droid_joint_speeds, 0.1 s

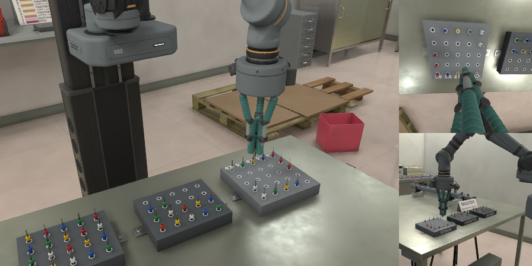R joints 13 -31 48 94 -12 45 -32, 602 89 93, 0 0 -100, 61 -79 0, 6. Torso joints 795. Camera 1087 -406 484, -73 51 -46, 58 81 -1

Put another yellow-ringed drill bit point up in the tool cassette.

[0.35, 0.08, -0.16, 0.25, 0.02, -0.10, -0.39, 1.00, 0.000]
